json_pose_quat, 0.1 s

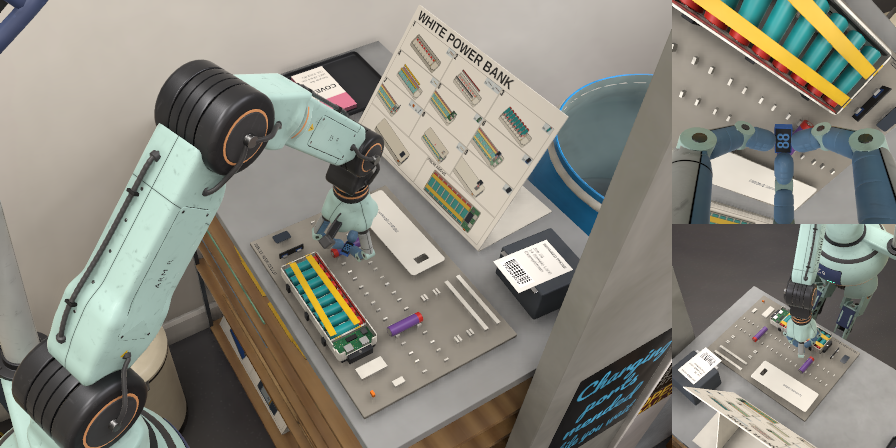R 460 196 63, 1 4 -100, -10 99 4, 16, tips 0 -18 132, 14 9 133, -12 7 131. Base. Camera 40 -531 1062, 32 59 -74, 88 -48 0
{"arm": {"position": [0.460, 0.196, 0.063], "rotation": [0.004, -0.050, 0.999, 0.021], "gripper": 0.016, "thumb": [0.000, -0.018, 0.132], "index": [0.014, 0.009, 0.133], "middle": [-0.012, 0.007, 0.131]}, "base": [0.000, 0.000, 0.000]}

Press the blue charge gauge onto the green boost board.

{"arm": {"position": [0.437, 0.151, 0.063], "rotation": [0.001, 0.046, 0.999, 0.029], "gripper": 0.001, "thumb": [0.000, -0.015, 0.130], "index": [0.009, 0.004, 0.129], "middle": [-0.011, 0.007, 0.130]}}
